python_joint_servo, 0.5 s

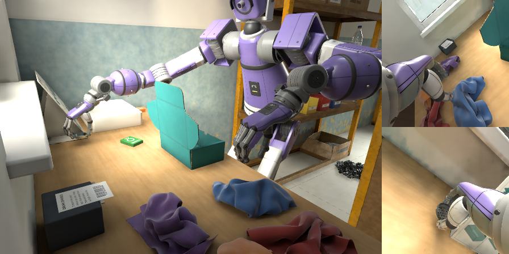R joints 80 40 -38 54 46 -52 11, 679 -400 787, 2 -1 -100, 99 -14 2, 49, tips 15 14 124, 21 77 126, 4 78 125, -13 72 121. L joints 60 81 -38 119 67 -45 17, 490 298 893, 9 -4 -100, -92 37 -10, 44, tips 15 -18 124, 21 -77 125, 4 -77 125, -12 -77 122. Torso joints 385. Base. Camera 981 604 1155, -64 -69 -33, -74 67 2
right.servo_j([1.389, 0.692, -0.667, 0.940, 0.797, -0.902, 0.196])
right.gripper.move(0.049)
right.move_thumb(0.015, 0.014, 0.124)
right.move_index(0.021, 0.077, 0.126)
right.move_middle(0.004, 0.078, 0.125)
right.move_ring(-0.013, 0.072, 0.121)
left.servo_j([1.041, 1.407, -0.670, 2.074, 1.178, -0.794, 0.302])
left.gripper.move(0.044)
left.move_thumb(0.015, -0.018, 0.124)
left.move_index(0.021, -0.077, 0.125)
left.move_middle(0.004, -0.077, 0.125)
left.move_ring(-0.012, -0.077, 0.122)
torso.move(0.385)
base.move(0.000, 0.000, 0.000)

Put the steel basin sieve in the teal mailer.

right.servo_j([1.172, 0.967, -0.582, 1.589, 0.768, -1.128, 0.526])
right.gripper.move(0.034)
right.move_thumb(0.016, 0.031, 0.121)
right.move_index(0.021, 0.065, 0.124)
right.move_middle(0.004, 0.071, 0.124)
right.move_ring(-0.013, 0.070, 0.121)
left.servo_j([1.041, 1.408, -0.670, 2.075, 1.177, -0.794, 0.303])
left.move_thumb(0.015, -0.017, 0.124)
